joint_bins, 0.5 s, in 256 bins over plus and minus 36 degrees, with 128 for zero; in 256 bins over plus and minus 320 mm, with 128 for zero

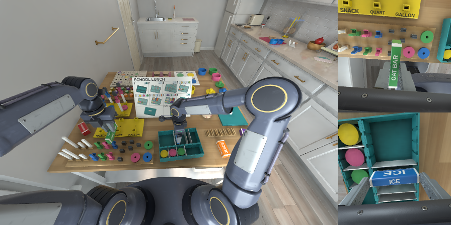R joints -14 34 14 108 -33 53 -44, 403 -60 101, 0 0 -100, 100 9 0, 96. L joints -15 -4 -7 109 -21 78 12, 337 259 260, -1 0 -100, -1 -100 0, 17. Torso joints 542. Base. Head -2 49. Camera 50 -1 693, 66 -2 -75, -3 -100 0

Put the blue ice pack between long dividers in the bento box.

129 141 122 133 119 110 133 215 128 128 128 128 128 128 128 33 128 128 128 128 128 128
